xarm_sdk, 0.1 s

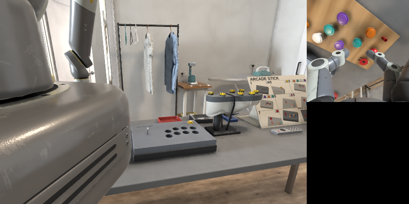R 485 330 102, 0 0 -100, 19 98 0, 41, tips 0 -33 176, 30 124 157, 0 31 178, -30 124 157. Base. Camera 10 -178 377, 89 37 -27, 38 -93 -2
arm.set_servo_cartesian([485.4, 329.7, 102.2, -180.0, 0.2, 169.1])
arm.set_gripper_position(229)
arm.move_thumb(0.0, -33.1, 175.7)
arm.move_index(30.3, 124.3, 157.1)
arm.move_middle(0.0, 31.1, 178.1)
arm.move_ring(-30.3, 124.3, 157.1)
base.move(0.0, 0.0, 0.0)

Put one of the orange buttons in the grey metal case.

arm.set_servo_cartesian([462.4, 361.2, 91.8, -180.0, 0.2, 169.7])
arm.set_gripper_position(230)
arm.move_thumb(0.0, -33.6, 176.0)
arm.move_index(30.3, 123.8, 157.6)
arm.move_middle(0.0, 31.2, 178.0)
arm.move_ring(-30.3, 123.8, 157.6)
